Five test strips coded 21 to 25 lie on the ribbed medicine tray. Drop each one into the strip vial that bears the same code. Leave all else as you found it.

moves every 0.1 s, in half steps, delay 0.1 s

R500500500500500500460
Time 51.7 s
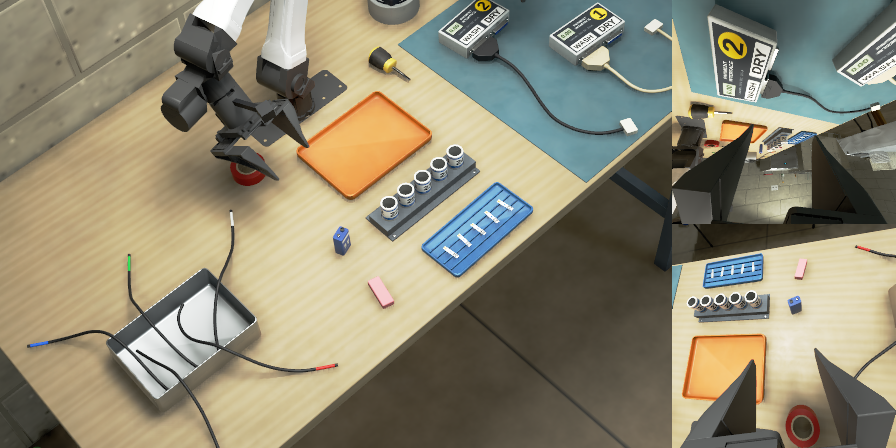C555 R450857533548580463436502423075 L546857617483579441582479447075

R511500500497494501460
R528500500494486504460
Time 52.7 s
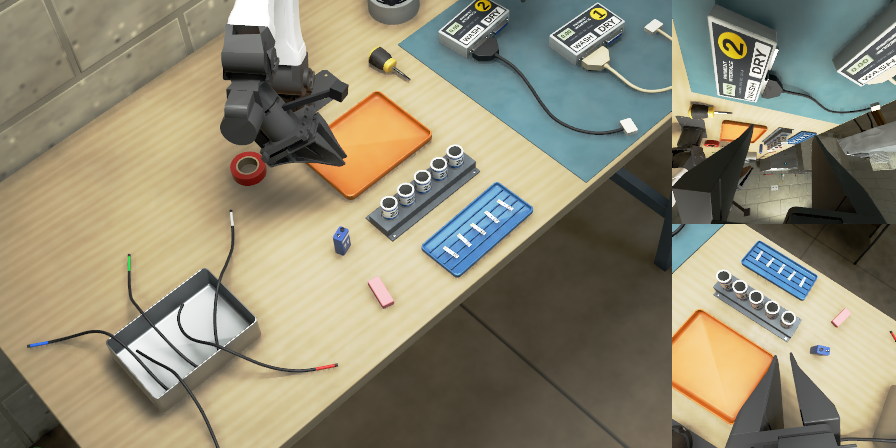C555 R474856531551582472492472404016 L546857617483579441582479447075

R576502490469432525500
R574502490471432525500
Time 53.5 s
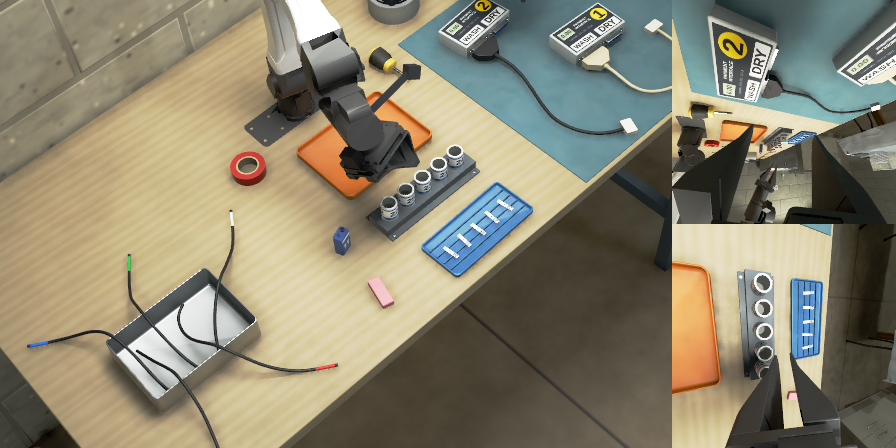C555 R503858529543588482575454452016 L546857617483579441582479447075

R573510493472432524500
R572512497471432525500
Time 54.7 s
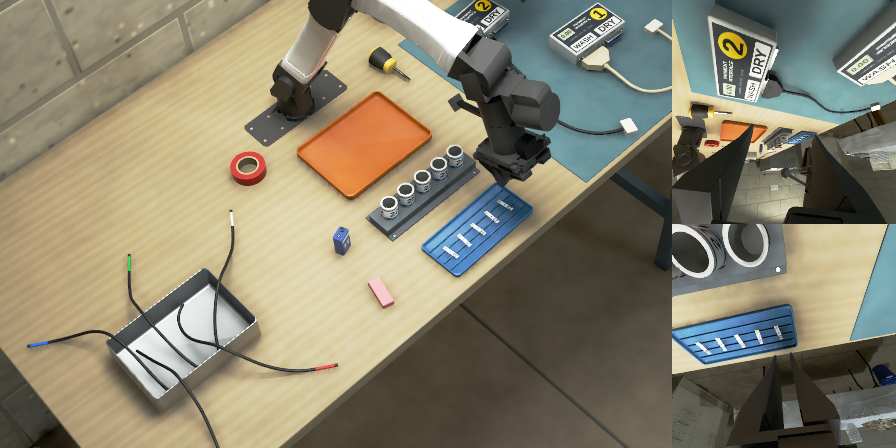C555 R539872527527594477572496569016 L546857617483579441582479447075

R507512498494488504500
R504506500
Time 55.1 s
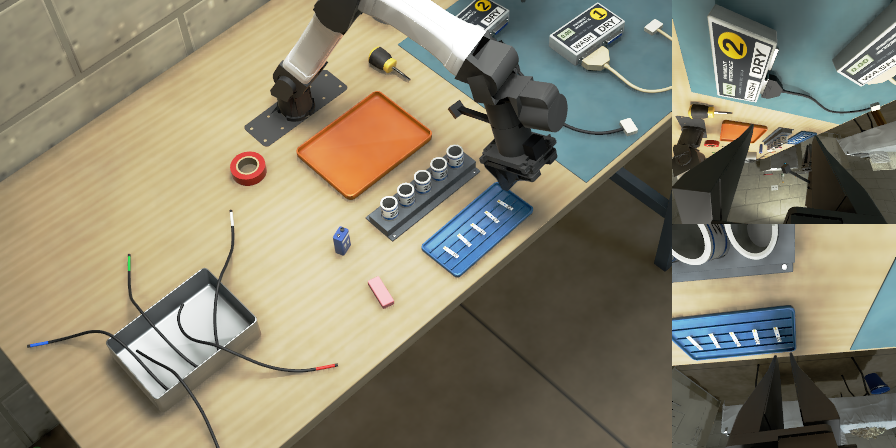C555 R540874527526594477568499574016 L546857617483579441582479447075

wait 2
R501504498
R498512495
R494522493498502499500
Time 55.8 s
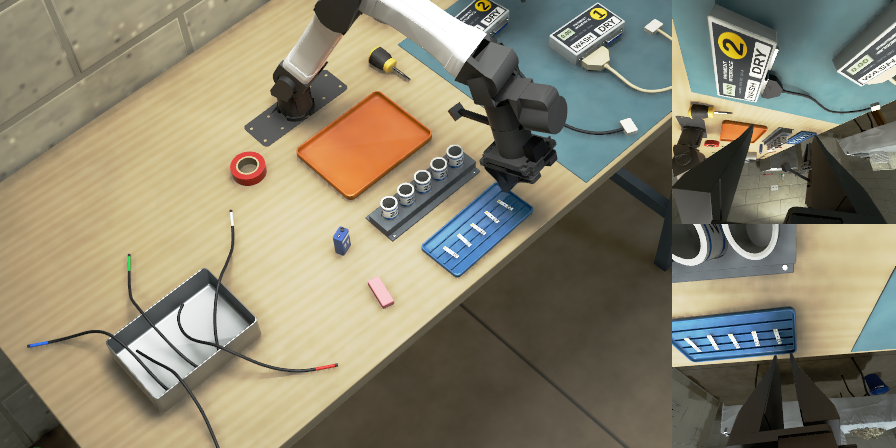C555 R540876526526594476568500573016 L546857617483579441582479447075

R496522494500504496500
R499516497500504496500
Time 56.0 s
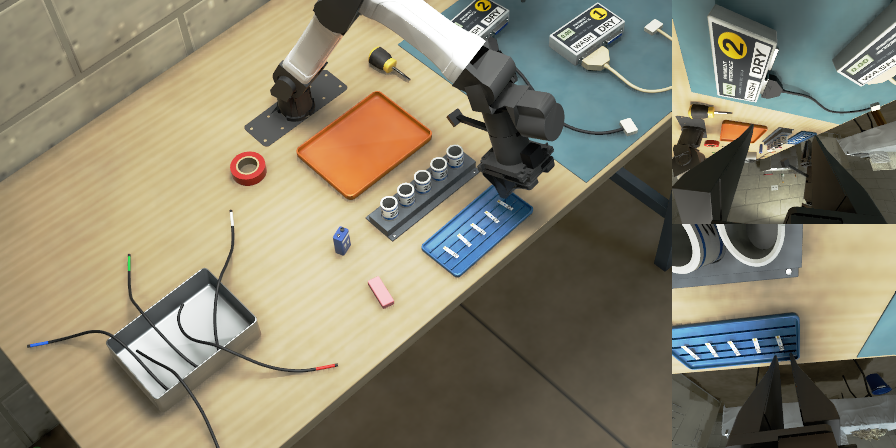C555 R539879526527593476568499573016 L546857617483579441582479447075

R501508498
R501502498500502496500
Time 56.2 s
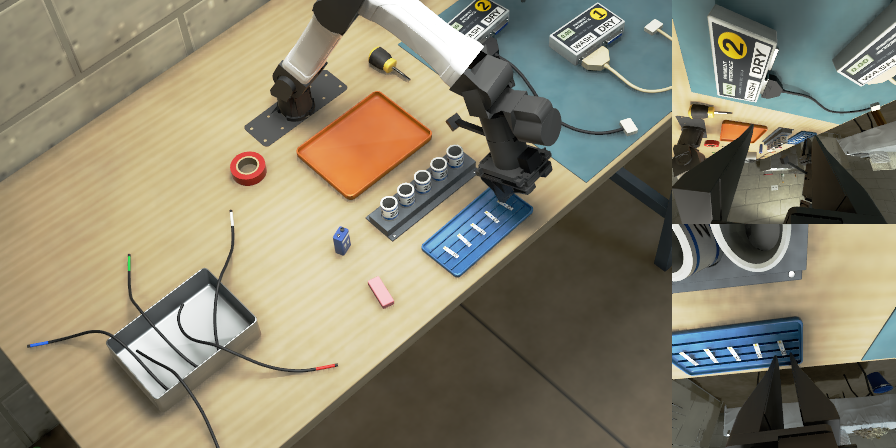C555 R539881525527593476569498572016 L546857617483579441582479447075

hold
R503498499499502497500
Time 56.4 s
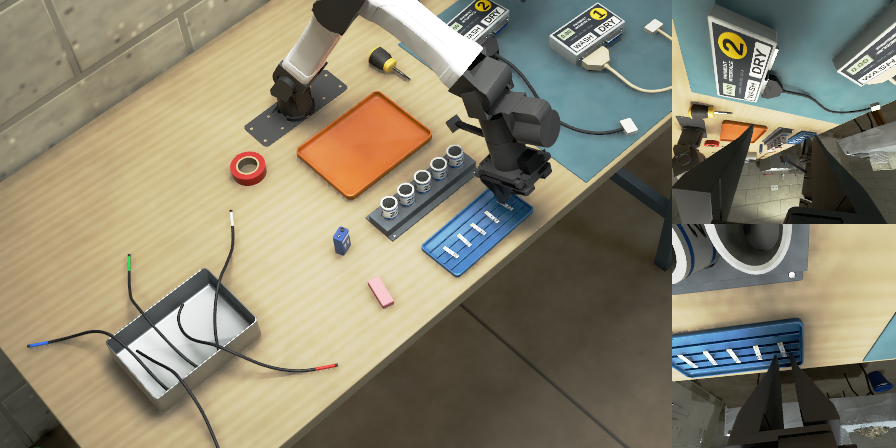C555 R539881525528593476570498572016 L546857617483579441582479447075

hold
hold
R501506498
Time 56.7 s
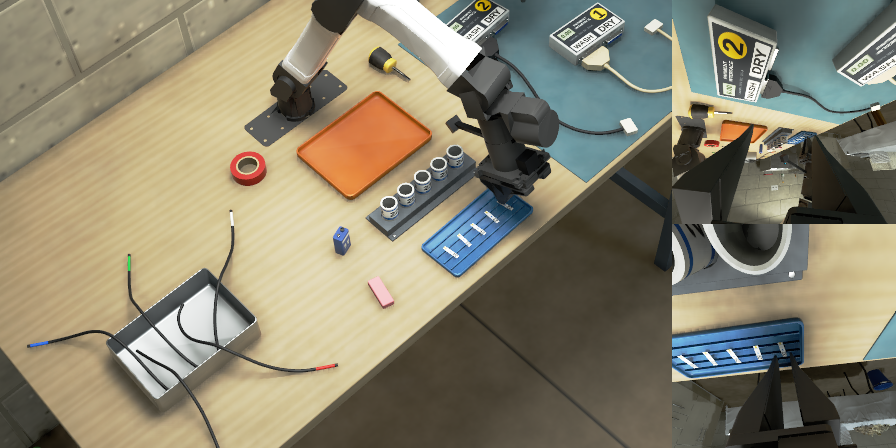C555 R539881525528593475570498572016 L546857617483579441582479447075

R501514498
R501516496
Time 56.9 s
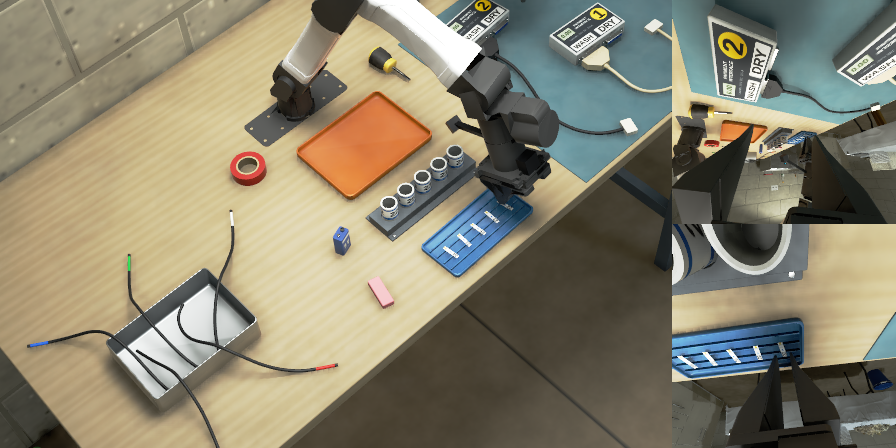C555 R539882525528593475570498572016 L546857617483579441582479447075

R501516496
hold
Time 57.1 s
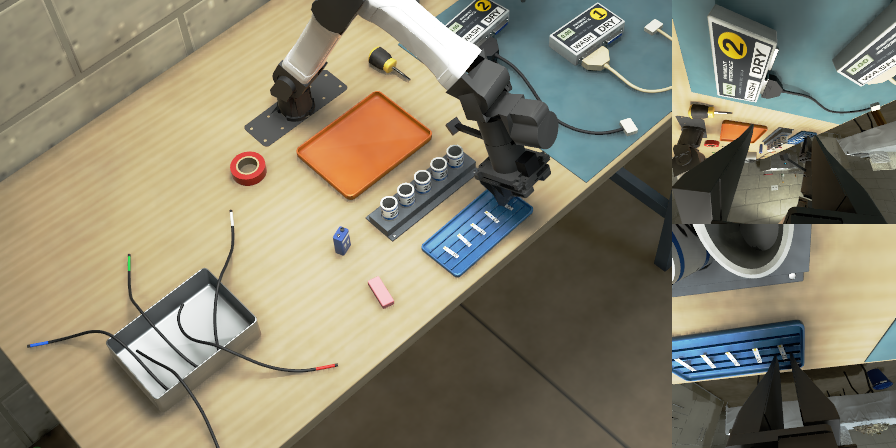C555 R539883525529592475570498571016 L546857617483579441582479447075

hold
hold
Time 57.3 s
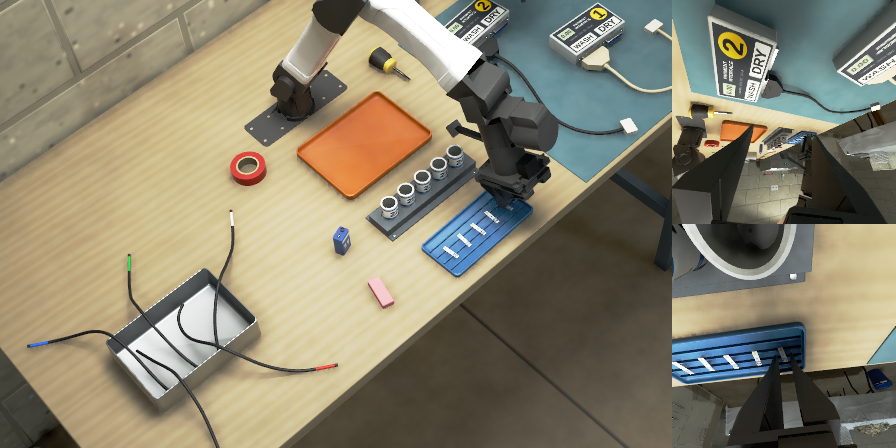C555 R539884525529592475570498571016 L546857617483579441582479447075

R501504498500500500491
hold
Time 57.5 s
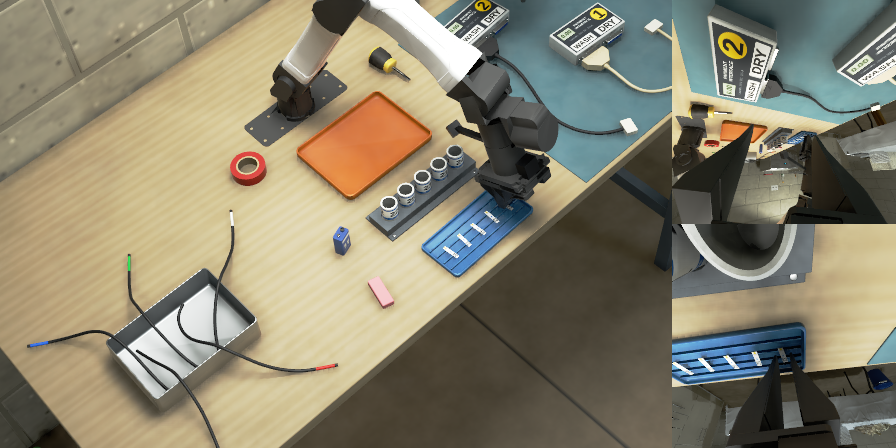C555 R539884525529592475570498571016 L546857617483579441582479447075

hold
hold
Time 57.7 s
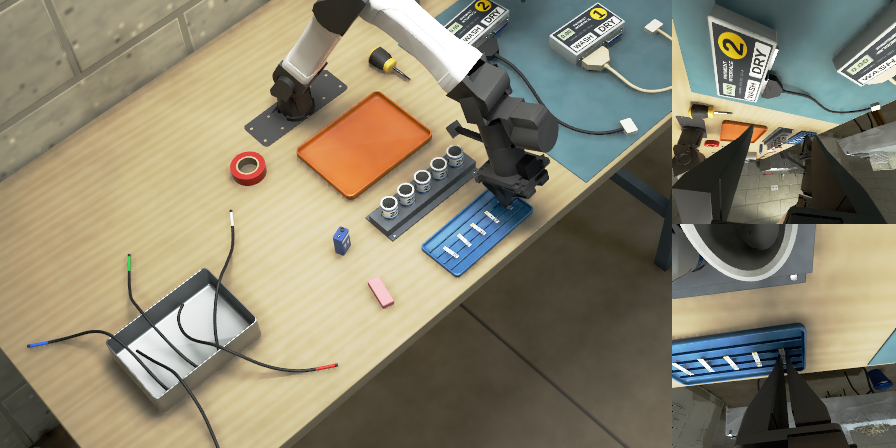C555 R539885525529592475570498571006 L546857617483579441582479447075

hold
R501502498500500500497
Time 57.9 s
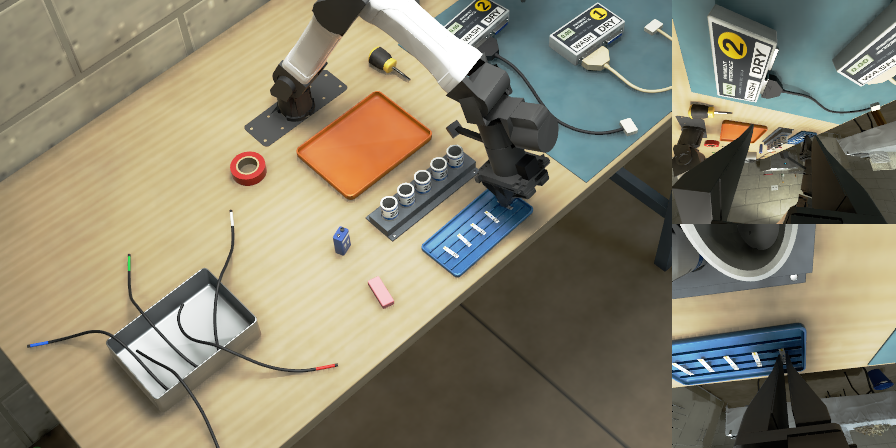C555 R539884525529592475570498571006 L546857617483579441582479447075

hold
hold
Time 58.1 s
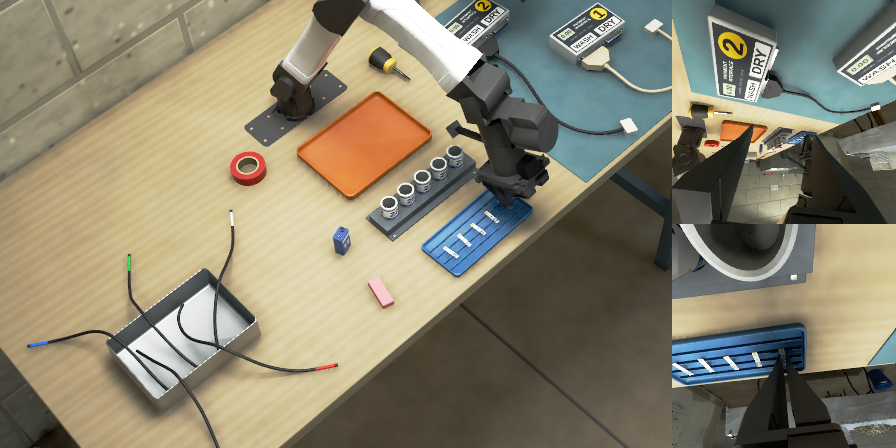C555 R539885525529593475570498571006 L546857617483579441582479447075

R496482499492502493507
R491462496486506486500
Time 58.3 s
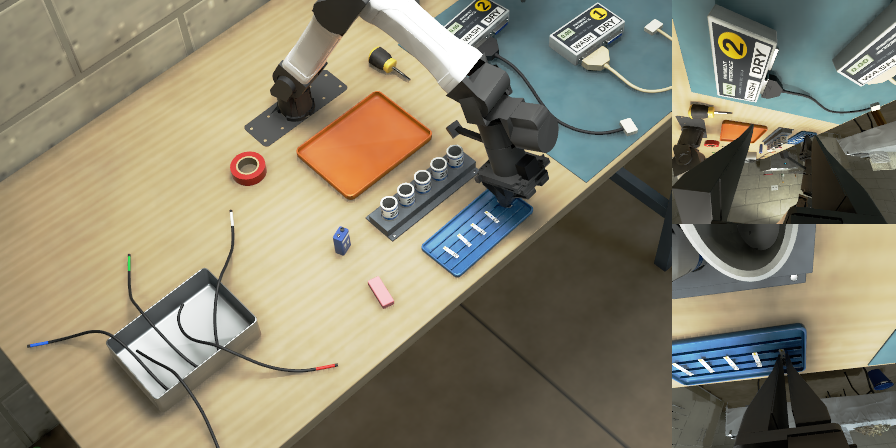C555 R539884525529592475570498571006 L546857617483579441582479447075

R472440496481508482500
R453430495479508483500
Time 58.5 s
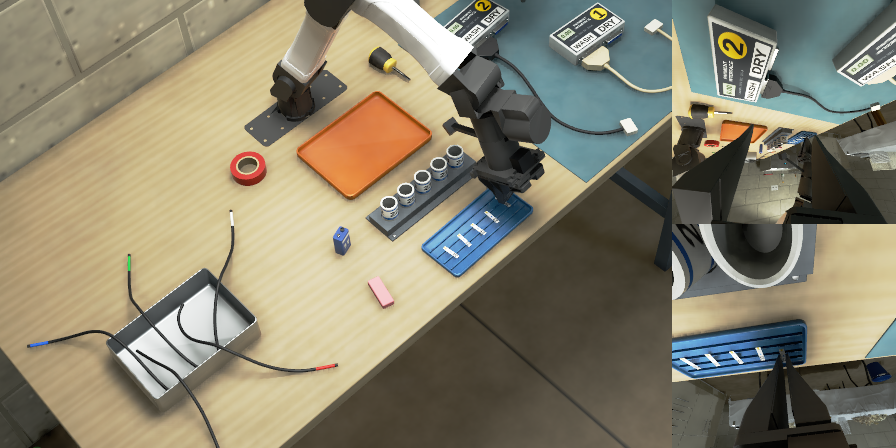C555 R537880525533589470571498570006 L546857617483579441582479447075

R429432496479508483500
R412438496477508483500
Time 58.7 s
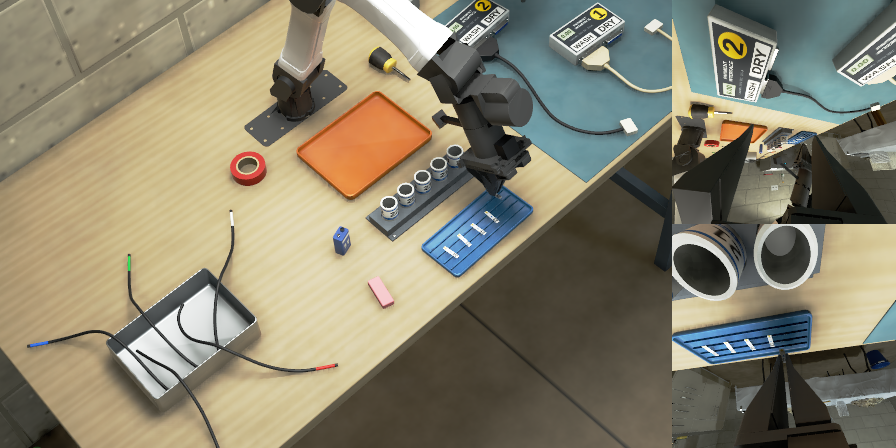C555 R532874524536585463573499568006 L546857617483579441582479447075

R401450495479508483500
R398460491479506483500
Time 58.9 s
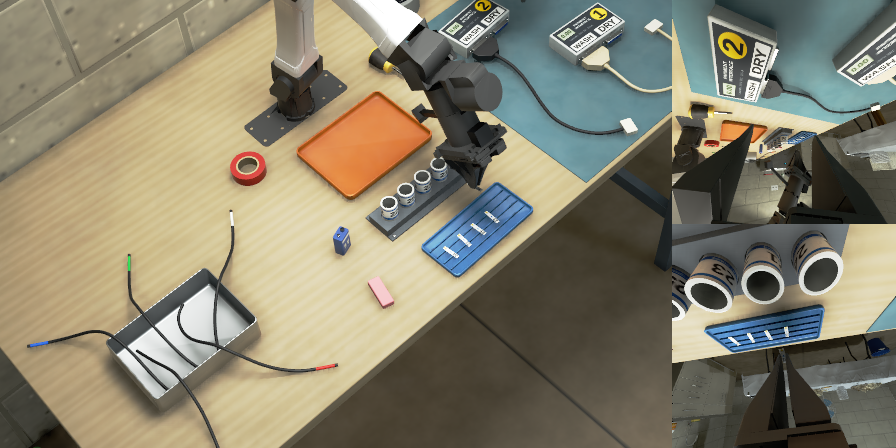C555 R524868524540580456575499567006 L546857617483579441582479447075

R398472493479506483500
R398482493479506481500
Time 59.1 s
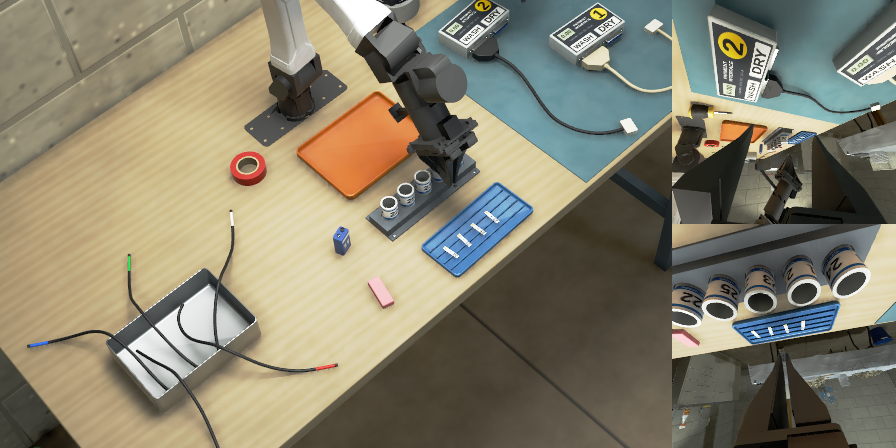C555 R514865523543575450576500565006 L546857617483579441582479447075

R405492492479506481500
R414498489479506483500
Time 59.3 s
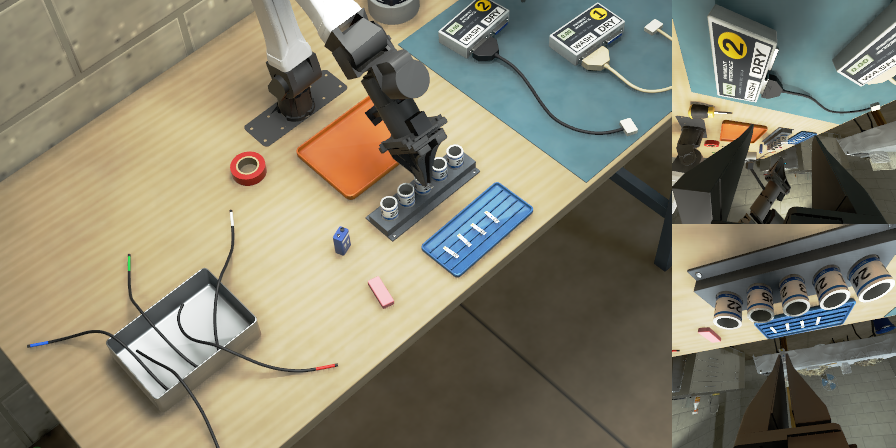C555 R504863523546569444578499563006 L546857617483579441582479447075

R433504492479508483500
R453508495479506483500
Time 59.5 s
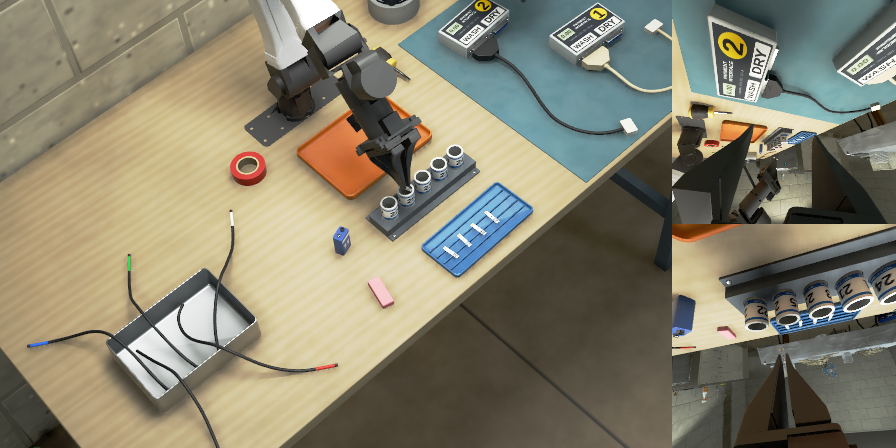C555 R496863522548563439579500561006 L546857617483579441582479447075

R472510496482504485500
R484510496487504489500
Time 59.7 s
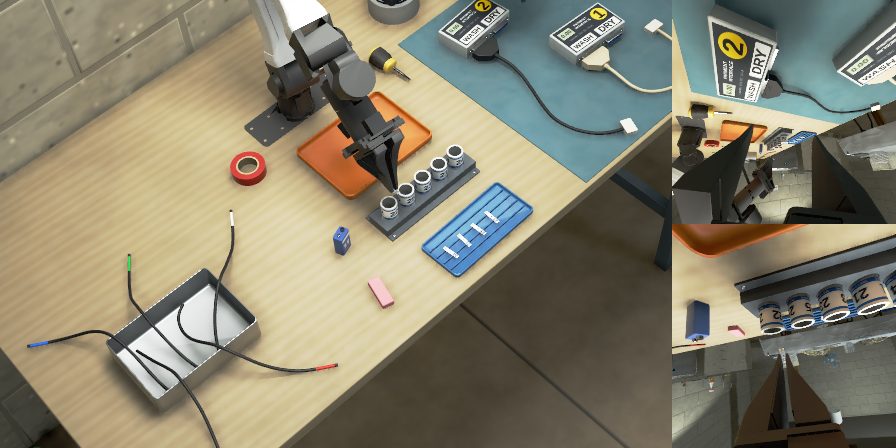C555 R492864522550556434580499560006 L546857617483579441582479447075

R493506497491502495500
R498504499
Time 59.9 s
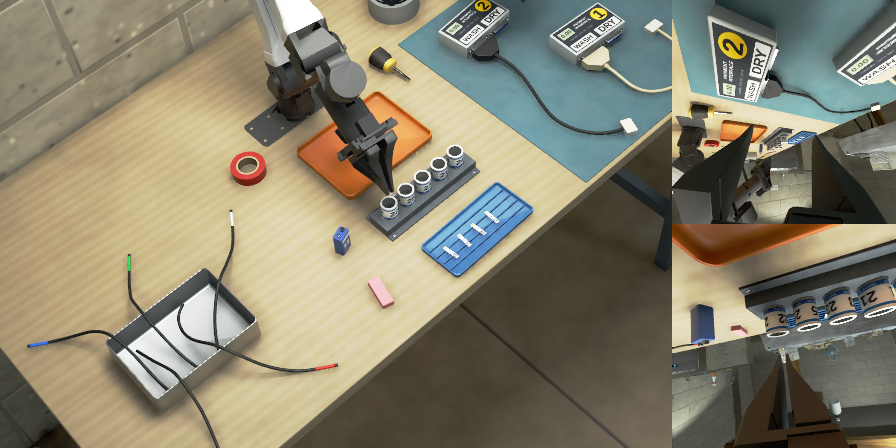C555 R491865521550552431581499558006 L546857617483579441582479447075

R501500498496500499500
R501500498
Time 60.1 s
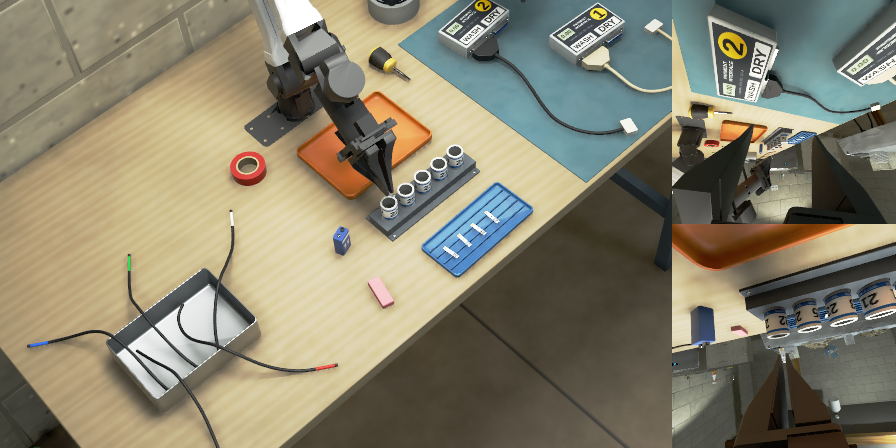C555 R491866521550551431581499558006 L546857617483579441582479447075

hold
hold
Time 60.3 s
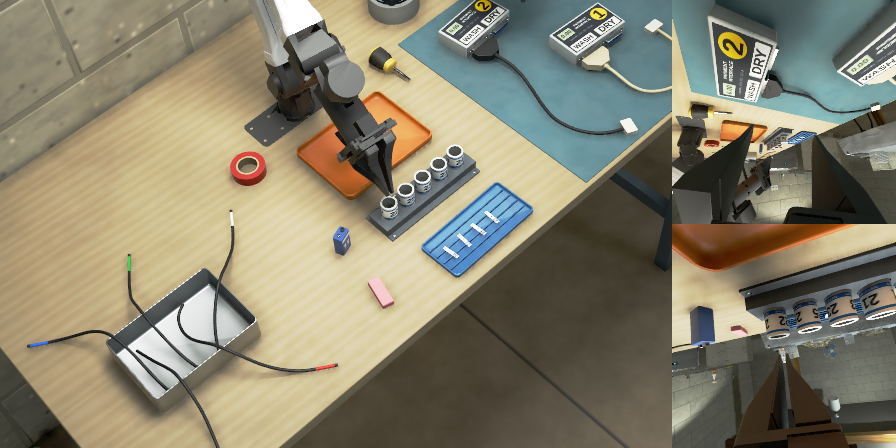C555 R491866521551551430581499558006 L546857617483579441582479447075

R499506497
R499514497
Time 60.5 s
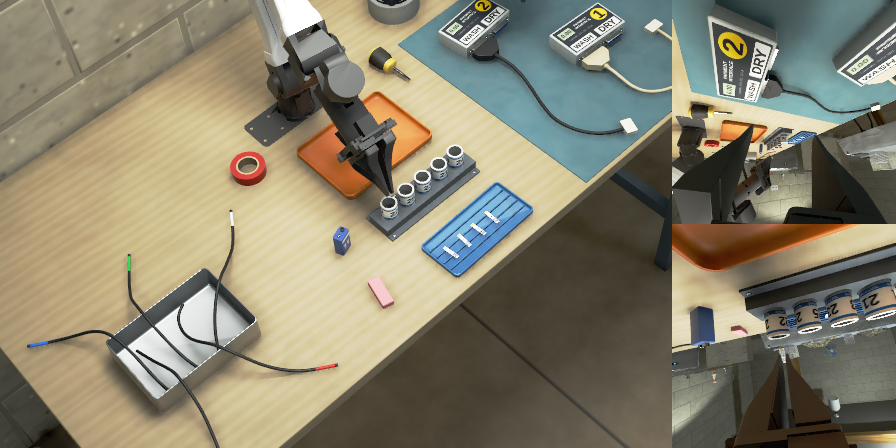C555 R491866521551551430581499558006 L546857617483579441582479447075

R501518498
R501518496
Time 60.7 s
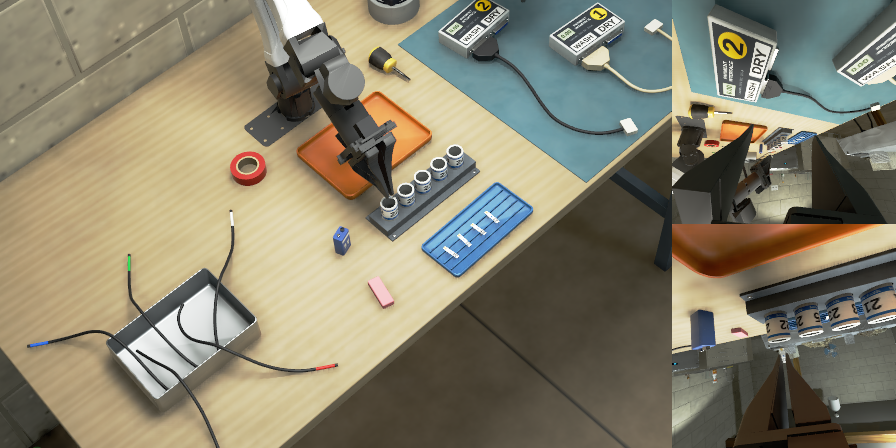C555 R491868521550551430581499558006 L546857617483579441582479447075

R501514496
R503510499500500500510
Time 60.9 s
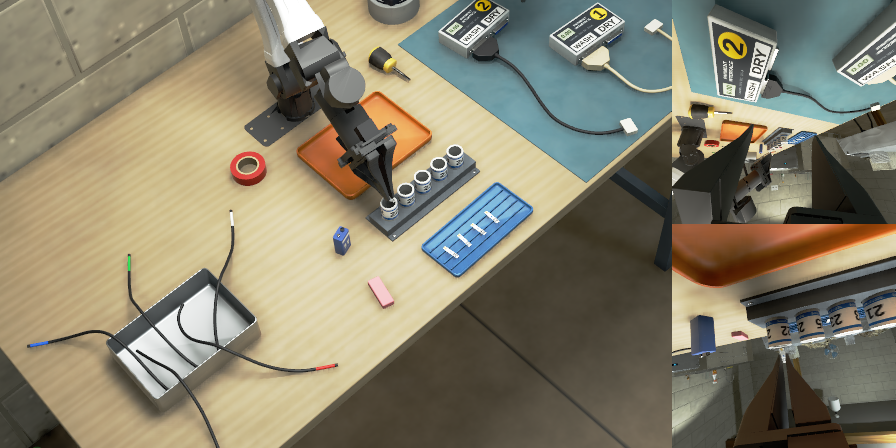C555 R491869521550551430581499558006 L546857617483579441582479447075

R503506499
hold
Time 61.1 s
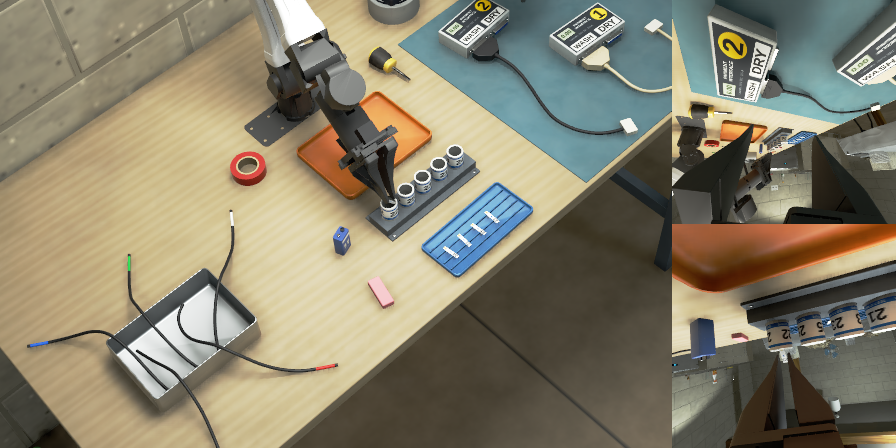C555 R491870521550551430581499558016 L546857617483579441582479447075

hold
hold
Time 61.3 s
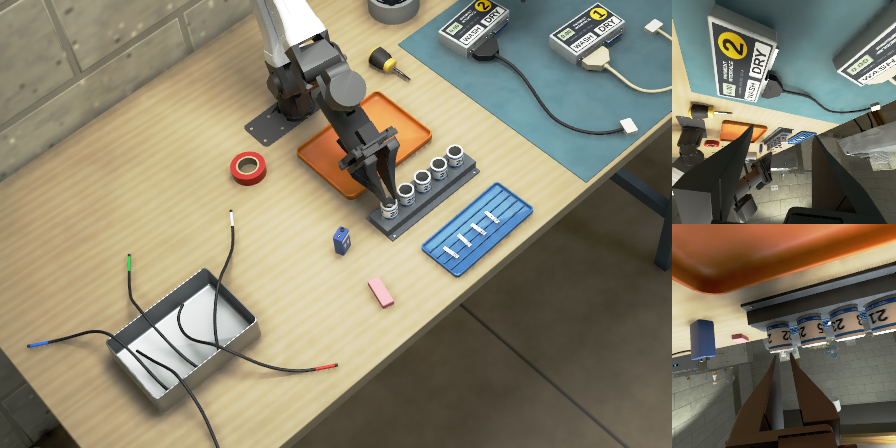C555 R491870521550551430581499558016 L546857617483579441582479447075

hold
hold
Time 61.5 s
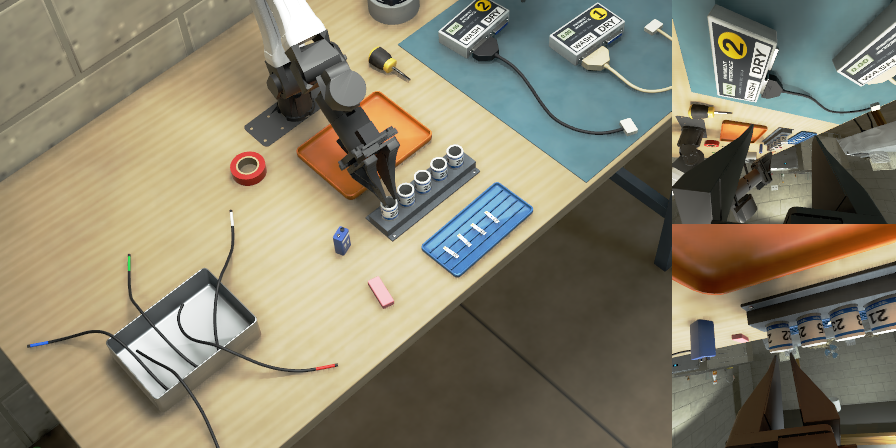C555 R491870521550551430581499558016 L546857617483579441582479447075

hold
hold
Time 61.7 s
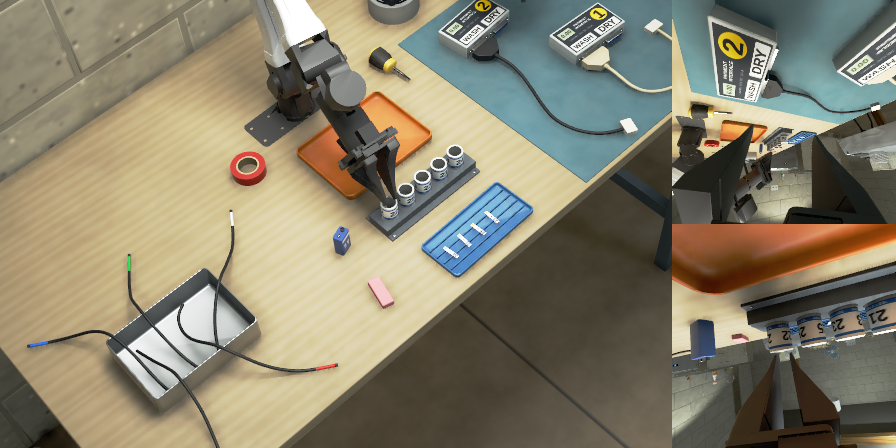C555 R491870521550551430581499558016 L546857617483579441582479447075

hold
hold
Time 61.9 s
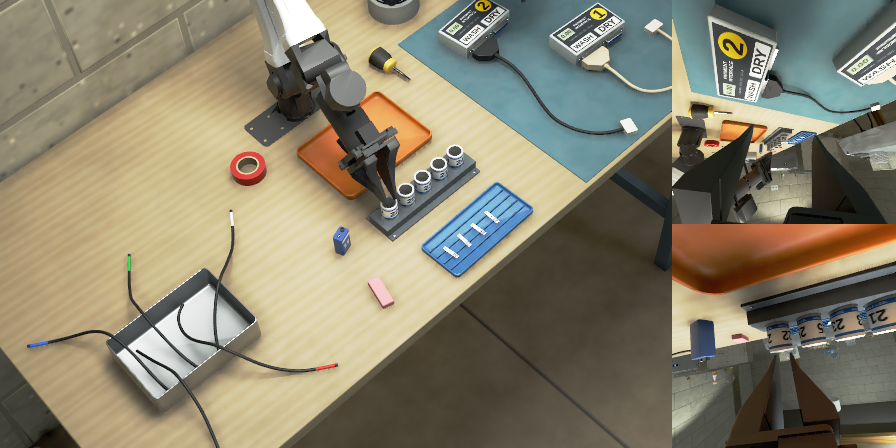C555 R491870521550551430581499558016 L546857617483579441582479447075

R513490499507498505500
R530480501515496510500
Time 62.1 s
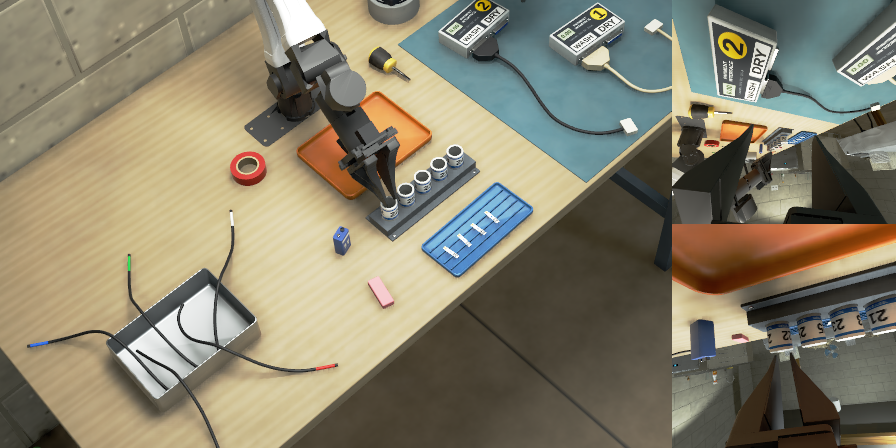C555 R491870521550551431581499558016 L546857617483579441582479447075

R558478500522496515500
R578486502525496518500
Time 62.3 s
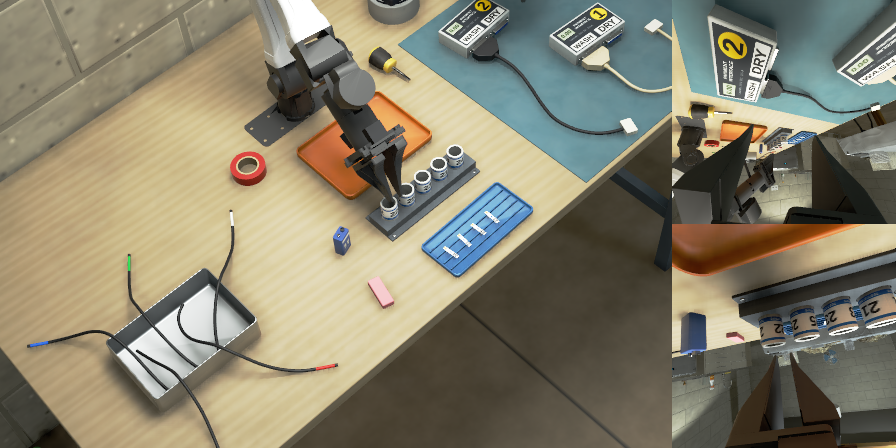C555 R495868521550557434580499560016 L546857617483579441582479447075

R595498502526496521500
R604512501526496521500
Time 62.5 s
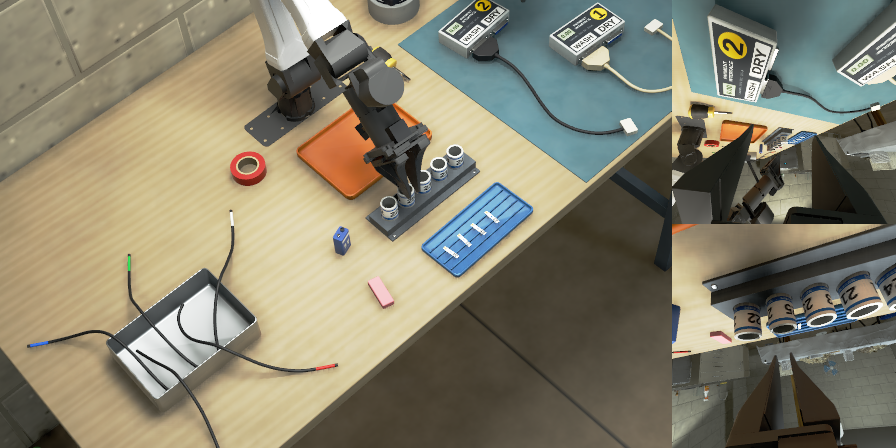C555 R503867521547565440579499561016 L546857617483579441582479447075

R607528500526496521500
R598540501526496521500
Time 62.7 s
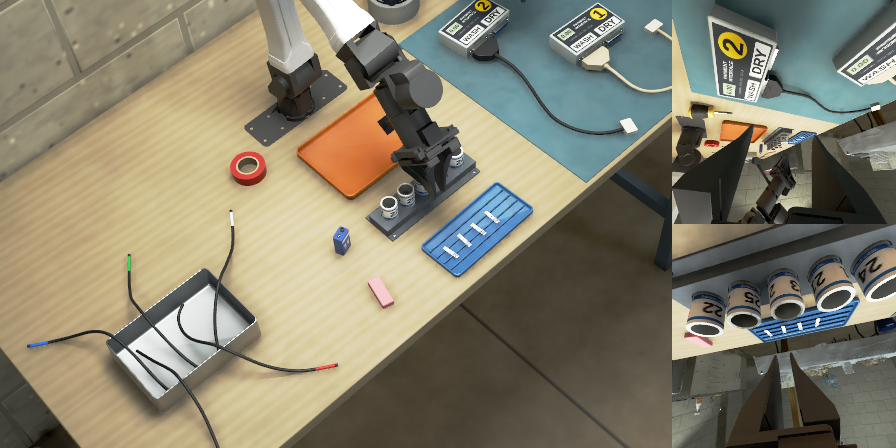C555 R513868520543572446579499562016 L546857617483579441582479447075

R585550500526496521500
R573554500528498521500
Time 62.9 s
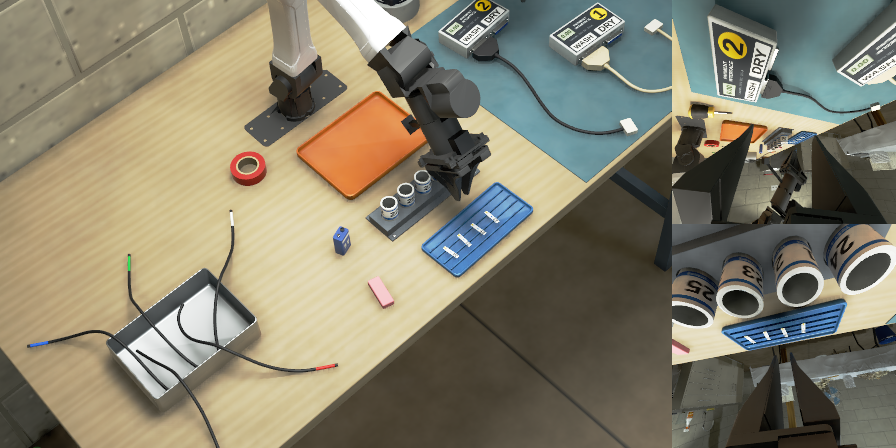C555 R522872520540579453578499563016 L546857617483579441582479447075

R549548501526498521500
R529540502527496519500
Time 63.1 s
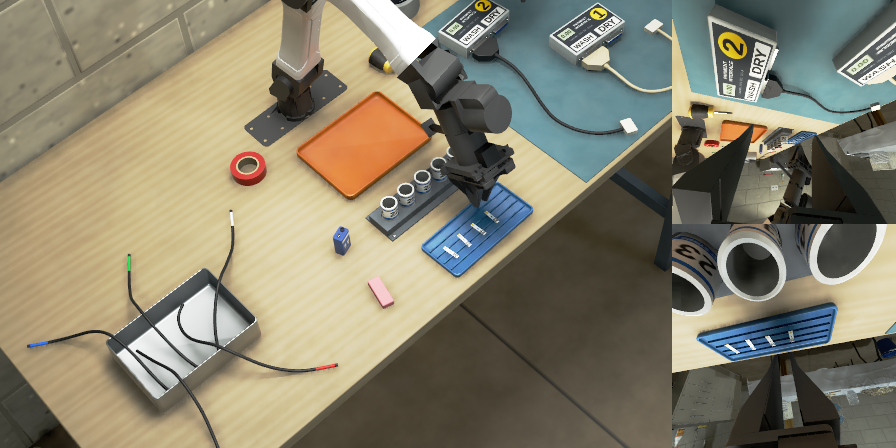C555 R529876520535585460577498563016 L546857617483579441582479447075

R516532502522496515500
R510522502515498510500
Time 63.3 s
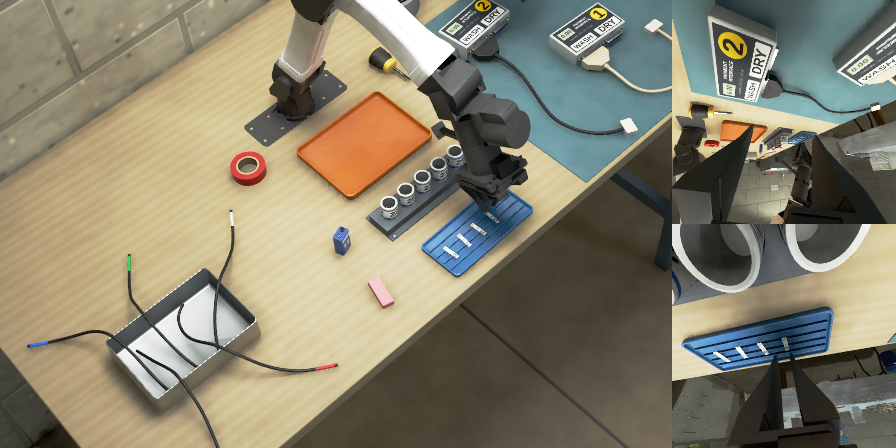C555 R531880520530590468577497564016 L546857617483579441582479447075

R504514501508498507500
R502506501505500504500
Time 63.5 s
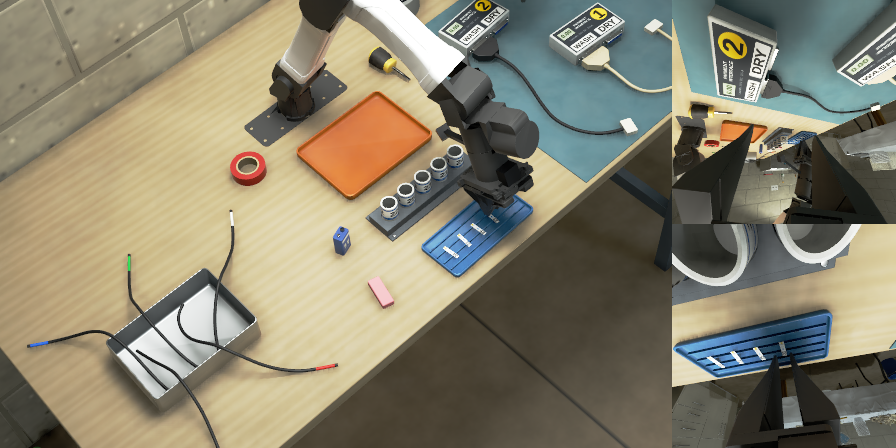C555 R532882520528592471576497564016 L546857617483579441582479447075

hold
hold
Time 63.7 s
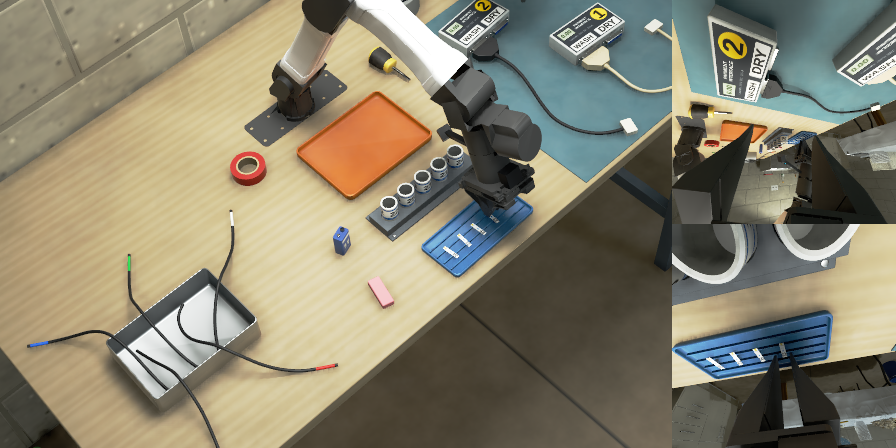C555 R532882519527592472576497564016 L546857617483579441582479447075

R499502502
hold
R499504502
R499510502
R499516502
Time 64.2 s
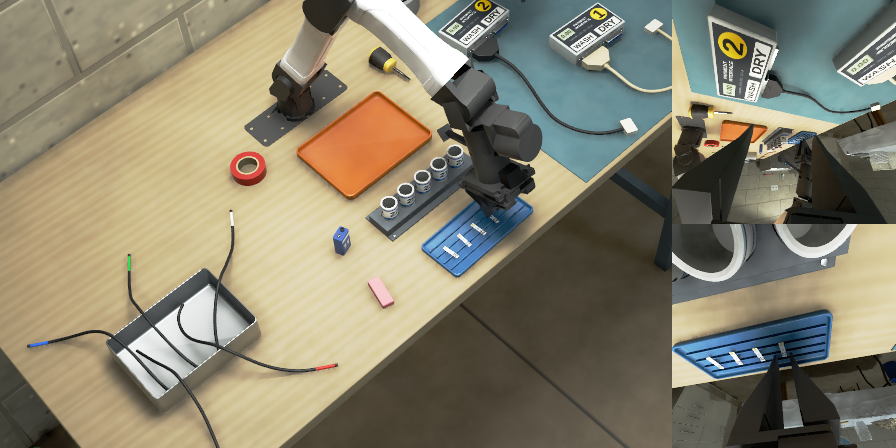C555 R532882519527592472576497564016 L546857617483579441582479447075

R499518502
R500516500
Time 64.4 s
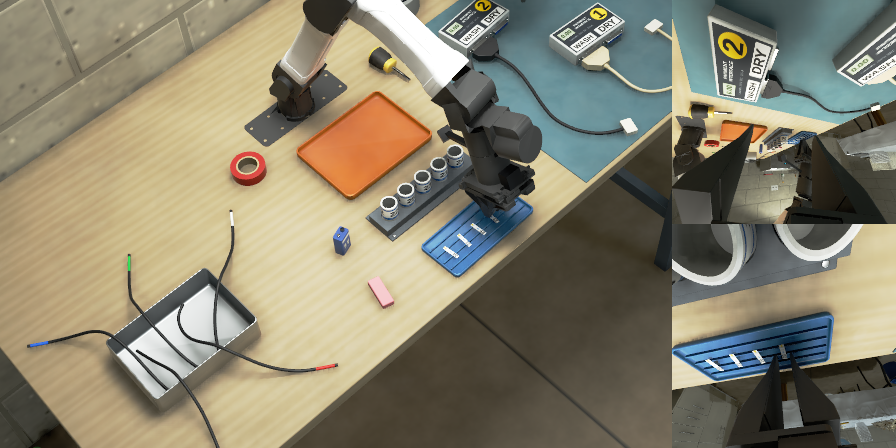C555 R532883520526592472576497564016 L546857617483579441582479447075

R502510501
R502506501
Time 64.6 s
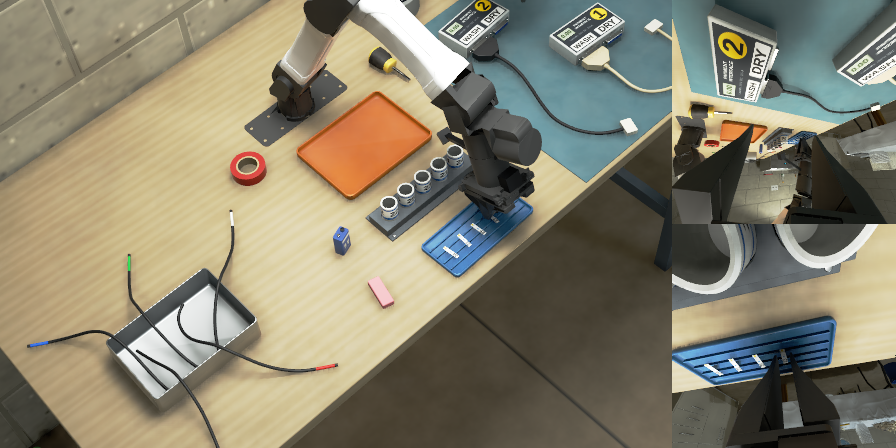C555 R532884520526592472577497564016 L546857617483579441582479447075

hold
hold
